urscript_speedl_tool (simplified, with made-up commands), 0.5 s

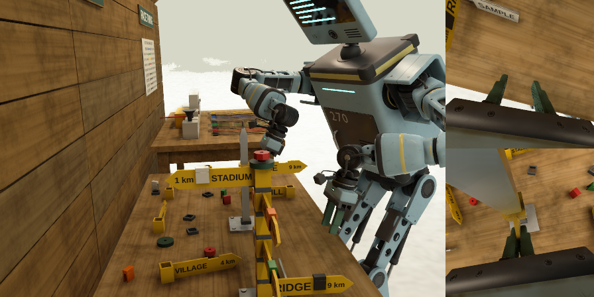R 105 402 1355, -46 89 -2, -4 0 100, 5. L 286 498 1083, -29 96 -3, -12 -1 99, 47. Base. Camera 610, -1 23 97, 100 4 0

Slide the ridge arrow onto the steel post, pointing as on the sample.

right: speedl(in_tool([-0.106, 0.000, 0.203, 0.00, 0.00, 0.00]), a=5)
right: rq_move(254)
left: speedl(in_tool([0.000, 0.000, 0.000, 0.00, 0.00, 0.00]), a=5)
left: rq_move(147)
set_base([0.000, 0.000, 0.000])
